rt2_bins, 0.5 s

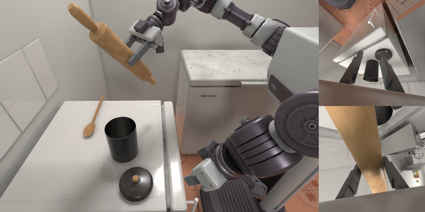R 684 -28 331, 62 60 -51, -71 70 -5, 55. L 483 266 152, 25 -32 -91, 78 62 0, 46. Camera 586 499 563, -3 -78 -63, -100 3 1

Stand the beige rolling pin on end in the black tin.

0 135 167 152 182 79 115 144 128 128 128 128 128 128 142
